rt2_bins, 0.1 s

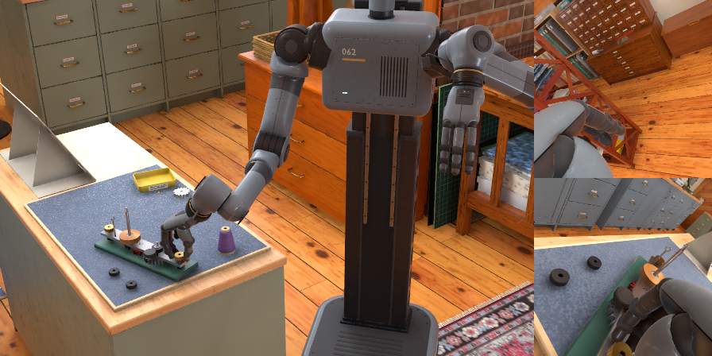R 504 -429 71, 1 0 -100, -27 -96 -1, 23, tips 17 26 123, 25 65 125, 6 66 125, -13 40 66. L 566 219 442, 0 1 -100, -100 1 0, 96, tips 17 13 122, 29 -106 123, 6 -107 125, -18 -107 121. Base. Camera 1977 252 1094, -85 -26 -45, -27 96 -3

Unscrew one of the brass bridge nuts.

0 128 128 128 128 128 128 242 128 132 127 128 126 128 128 126 128 128 128 128 128 128 128 128 128 128 0 128 128 128 128 128 128 128 128 128 128 128 128 128 128 128
